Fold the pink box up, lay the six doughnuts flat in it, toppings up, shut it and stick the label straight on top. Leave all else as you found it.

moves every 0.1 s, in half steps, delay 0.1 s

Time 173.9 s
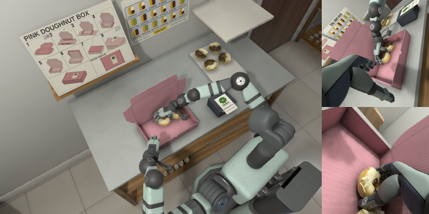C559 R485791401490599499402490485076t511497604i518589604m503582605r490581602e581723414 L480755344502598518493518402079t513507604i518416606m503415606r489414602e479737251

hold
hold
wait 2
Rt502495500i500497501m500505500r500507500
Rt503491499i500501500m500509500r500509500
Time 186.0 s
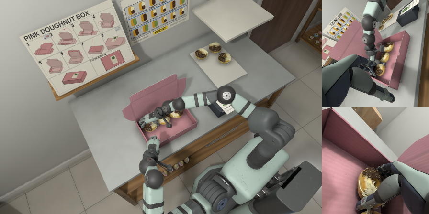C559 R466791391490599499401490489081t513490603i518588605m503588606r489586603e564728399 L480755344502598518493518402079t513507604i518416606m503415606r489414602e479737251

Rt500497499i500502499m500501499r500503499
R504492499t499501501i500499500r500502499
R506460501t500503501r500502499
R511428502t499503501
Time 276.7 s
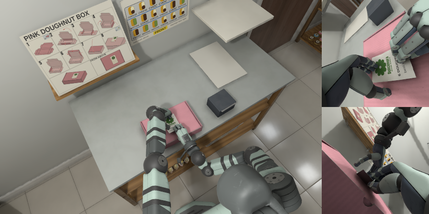C559 R502776378462561570471421554000t513537604i518548605m504547605r490546601e590752332 L490776390491599487445484418058t513497604i518426606m504426605r490424602e483705310

Rt500499500i500501500m500501500r500502500
Rt500498500i500502500m500502500r500502500 Lm499496500
Rt500493500i500506500m500505500r500506500 Li499496500m499496501
Rt500488500m500505500r500506501
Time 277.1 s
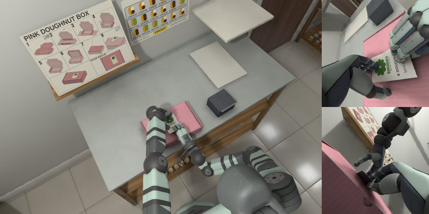C559 R502776378462561570471421554002t513535604i518550605m503549605r490549601e590752332 L490776390491599487445484418059t513497604i518425605m504425605r490424602e483706310

Rt500488500r500504501
Rt499489500i500501501 Li499495500
R505496487i500499501 L498512490m499495501
R514496470t499493500e514508487 L498514490e496506499
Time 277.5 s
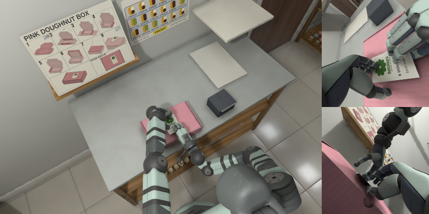C559 R502775378463561570471421554017t513525604i518555605m503554605r490554602e590752332 L490776390491599487445484418059t513497604i518426606m503425605r490424602e483705310

R524494466e526514478 Li499495499
R533490483e537510480
R544488503t500502501e549500488 Li500495499
R554486522t500505501e559484500 Lm500495501
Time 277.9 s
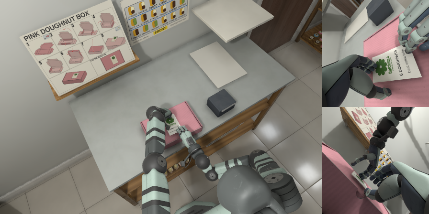C559 R508774373462561570471421554021t512519604i518553606m503554605r490554602e595754328 L490776390491599488445485418060t513497604i517423605m503424605r490424602e482705310

R557490537e558472513
R553496548e550464522 Li500497500m500495501
R546502552e540462524 L499502486
R539506549t500501500 L503482483496498501500i500498500
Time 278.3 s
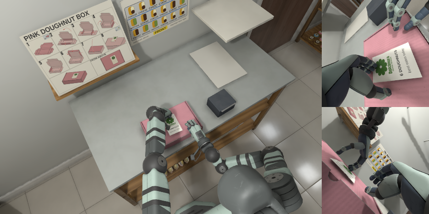C559 R522772384463561570471421554016t513524605i518553606m503554605r490554602e609747331 L490776390491599487445484418062t513497604i517421605m503423605r490424602e481704310

R527512533 L509476474i501501500m501496501
R512522510 L514482460i501503500m501501500
R501520496 L514502460i500503500m500504499
L506524478
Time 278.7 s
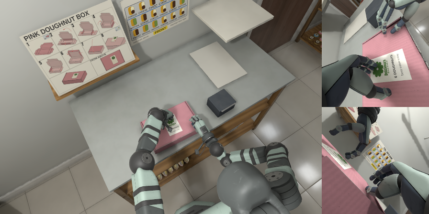C559 R525776388462561570471421554014t512527604i518553606m503554605r490554602e612744332 L492774385490599486446483418063t513497604i518423605m504421606r490424602e472696309

L503530493
Rt501495501 L502516500m500501500
L500498492
Rt501494501 L501478487
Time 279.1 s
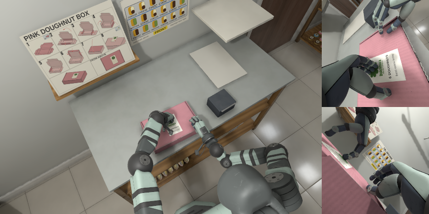C559 R525776388462561570471421554012t513529604i518553606m503554605r490554602e611745332 L493777384491599487446484417059t513497604i517426605m503426605r490424602e470698308

Rt501493501 L508472478
Rt501492501 L515484464
Rt500491502 L514508469
Rt500491502 L505528485
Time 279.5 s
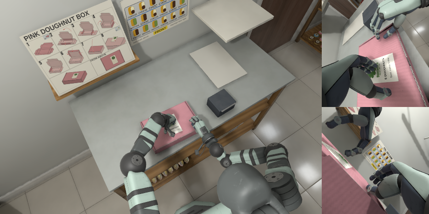C559 R525776388462561570471421554012t513528603i518553606m503554605r490554602e611745332 L495773378490599486446483418060t513497604i517424605m503424605r490424602e464693306

Rt500490502 L501530496
L500514498
Rt500490502 L500498492
Rt500489502 L501476487
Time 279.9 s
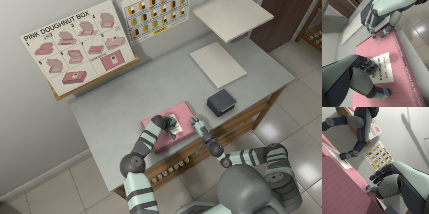C559 R525776388462561570471421554013t513527604i518553606m503554605r490554602e611745332 L496777378491599487446484417059t513497604i517425605m503426605r490424602e464695306

L508470480m500498500
Rt501489502 L515484466m500499500
Rt501488502 L514510469
L505530485m500501500
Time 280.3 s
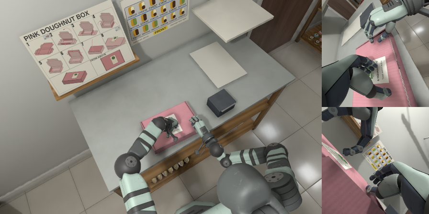C559 R525776388462561570471421554014t513527604i518553606m503554605r490554602e611745332 L498773373490599486446483418060t513497604i517424605m503424605r490424602e460691305

L501530496
Rt500488502 L500514498
Rt500487502
Lm500498501
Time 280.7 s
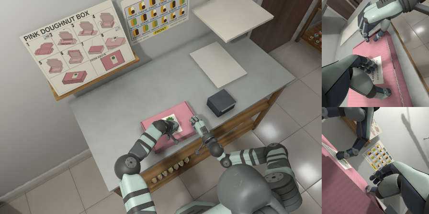C559 R525776388462561570471420553014t513527604i518553606m503554605r490554602e611745332 L499777372491599487446484417059t513497604i517426605m503426605r490424602e460693305

R499508496498500498500t500487501
Li501498501m500498501
R499506496t500486501 Lm500497501
R504488499 L492494493i501497500
R513462503t500486502 L487470488i500497500
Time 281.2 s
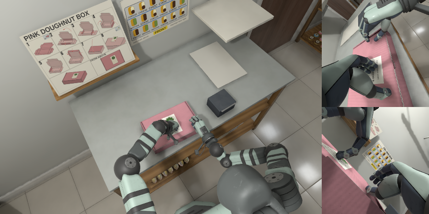C559 R525775388462561570471421554016t513525604i518553606m503554605r490554602e611745332 L498777372491599487446484417059t513497604i518425606m503425605r490424602e459693304

R531444510497496496500 L476452483m500499500
R550438514493492495500t499504500 L463448471i500501500m500501500
R564442515491490494500t500510499e582416503 L453456459
R572446520488488492500t500510499e586404492 L443462453i500501500
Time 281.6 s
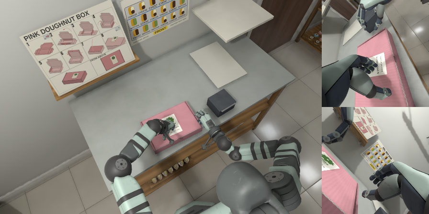C559 R534764391461565565467424556025t513516606i518553606m503554605r490554602e621734335 L492768368490599486446483418061t513497604i518424606m503423606r490424602e453686301

R574450523486486491500t500506499 L436466450
R577450525486486491500 L436468450e445480450
R559464516491490494500t500502500 L436468450e448484447
R526484505495496497500t500501500 L436468448
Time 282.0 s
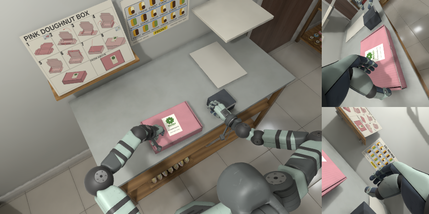C559 R550754397460573555457432559017t513524605i518553606m503554605r490554602e639712331 L478760357490599486446483418060t513497604i518424606m503424606r490424602e440680290

L436468448
L436468450
L455478462
L482490483
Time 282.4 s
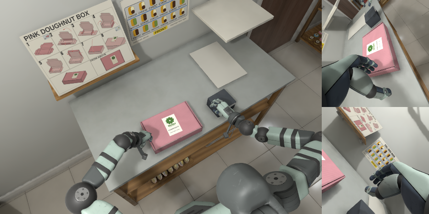C559 R551753397460574554456433560016t513525605i518553606m503554605r490554602e642708329 L464753346491599486446483418060t513497604i518424606m503424606r490424602e429675275

L497498496
hold
hold
hold
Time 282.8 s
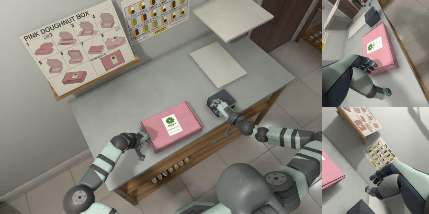C559 R552753397460574554456433560016t513525605i518553606m503554605r490554602e642708329 L464753346490598485446483418060t513497604i518424606m503424606r490424602e429675275

hold
R499496496 L499498496
R499496496 L499500496
hold
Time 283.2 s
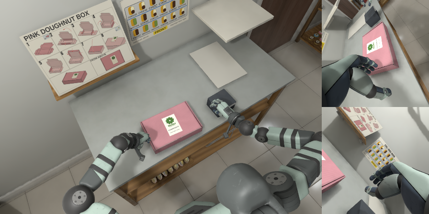C559 R552753397460574554456433560016t513525605i518553606m503554605r490554602e642708329 L464753346490598485446483418060t513497604i518424606m503424606r490424602e429675275

hold
hold
hold
hold
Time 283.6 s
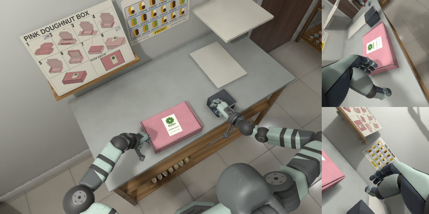C559 R552753397460574554456433560016t513525605i518553606m503554605r490554602e642708329 L464753346490598485446483418060t513497604i518424606m503424606r490424602e429675275

hold
hold
hold
hold
